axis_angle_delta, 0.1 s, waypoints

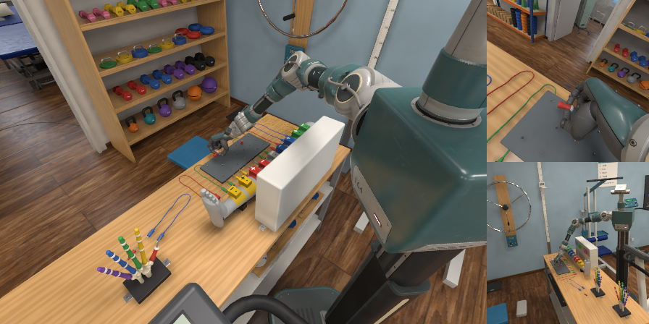R 413 -596 820, 20 26 -95, 83 -56 2, 2, tips 18 34 106, 19 58 108, 6 44 65, -10 41 58, -22 41 52. Base. Camera 340 265 1577, -4 -73 -68, -100 6 -1

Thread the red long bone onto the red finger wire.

position: 0.6 0.6 0.2; rotation: -0.97 -0.14 0.17 0.3; gripper: 0.0; thumb: 0.0 0.2 -0.1; index: 0.0 -0.4 -0.2; middle: 0.0 0.0 0.0; ring: 0.1 -0.1 0.1; little: 0.1 -0.1 0.0
base: 0.0 0.0 0.0
